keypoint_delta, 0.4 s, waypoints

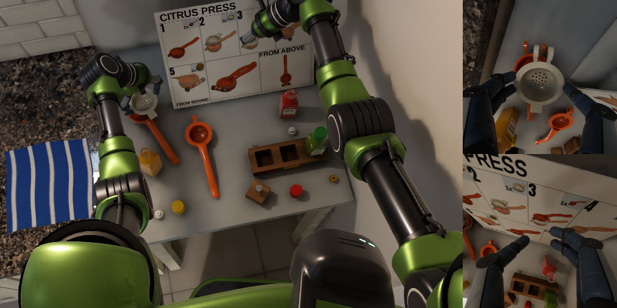R 71 1103 709, -17 93 32, 86 -2 52, 32, tips 0 -25 145, 12 24 147, -12 24 147. L -245 1262 603, 1 100 0, 82 0 58, 73, tips 0 45 145, 12 -44 147, -12 -45 147. Base. Camera 1347, 0 94 33, 100 0 0

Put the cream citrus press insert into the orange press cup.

R500499501505501501498501495t500500500i500500499m500500499 L488519496489501487513500503t500487499i500510499m500514499 B500500500
